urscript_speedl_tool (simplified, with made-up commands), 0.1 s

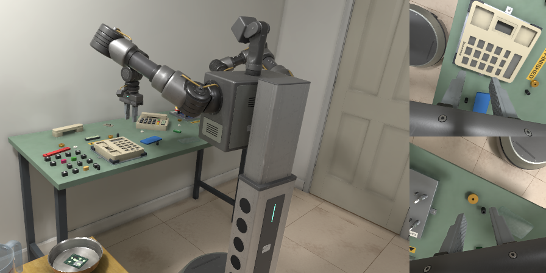R 94 571 1829, 0 100 -1, -11 -1 -99, 37. L -292 509 1519, 0 100 0, -79 0 61, 38. Base. Camera 692, 4 35 94, 99 -10 0

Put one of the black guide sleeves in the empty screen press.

right: speedl(in_tool([-0.106, 0.000, 0.193, -0.02, -0.01, -0.64]), a=5)
right: rq_move(179)
left: speedl(in_tool([0.215, -0.104, 0.204, -0.01, -0.01, 1.94]), a=5)
left: rq_move(179)
set_base([0.000, 0.000, 0.00])
